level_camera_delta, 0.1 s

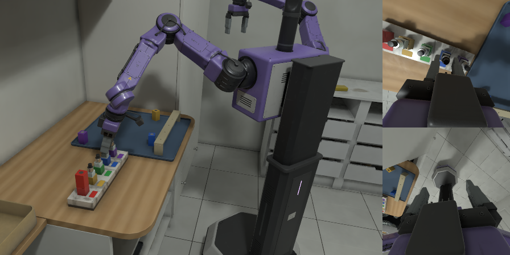R 242 285 1634, 0 100 0, 84 0 54, 94. L -267 601 975, -28 96 1, 1 -1 100, 32. Base. Camera 704, 3 46 89, 100 -6 0

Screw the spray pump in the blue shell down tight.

R500500500 L497495500500489479500 B500500500
